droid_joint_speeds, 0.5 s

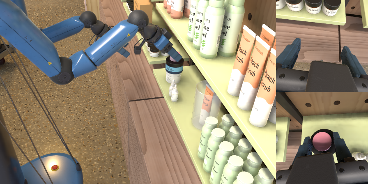R joints -12 23 99 -3 -78 3, 690 -93 1110, 69 10 -72, 15 -99 0, 50. L joints -8 -9 121 -2 -65 3, 530 157 1020, 73 -7 -68, -9 -100 0, 94. Torso joints 786. Camera 347 -1073 1664, 16 80 -59, 98 -19 1

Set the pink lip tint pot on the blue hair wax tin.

[-0.01, -0.06, 0.11, 0.00, -0.06, 0.00, 0.24, 0.00, 0.00, 0.00, 0.00, 0.00, 0.00, 0.00, 0.000]
